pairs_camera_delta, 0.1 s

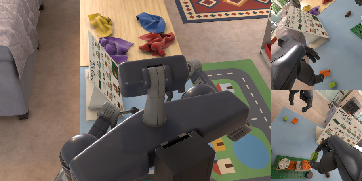R 119 55 1721, 1 75 67, -98 -13 16, 14, tips 17 28 124, 16 68 125, 6 45 63, -10 43 56, -22 42 51. L -103 161 1642, 1 75 66, 20 65 -73, 43, tips 15 -18 124, 24 -76 125, 6 -75 125, -10 -41 66, -21 -39 60. Base. Camera 2138, -1 -75 -66

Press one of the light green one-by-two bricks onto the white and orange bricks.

R: position x=+14 y=+33 z=+8 rotation rx=-0.2 ry=-9.4 rz=-8.3 grip=-14 thumb thumb_x=+2 thumb_y=+18 thumb_z=-5 index index_x=+2 index_y=-19 index_z=-6 middle middle_x=+0 middle_y=+0 middle_z=+0 ring ring_x=+0 ring_y=-1 ring_z=+0 little little_x=+0 little_y=+0 little_z=+0 | L: position x=+0 y=+0 z=+0 rotation rx=+0.0 ry=-0.1 rz=+0.1 grip=+1 thumb thumb_x=+0 thumb_y=+1 thumb_z=+0 index index_x=+0 index_y=+0 index_z=+0 middle middle_x=+0 middle_y=+0 middle_z=+0 ring ring_x=+0 ring_y=+0 ring_z=+0 little little_x=+0 little_y=+0 little_z=+0
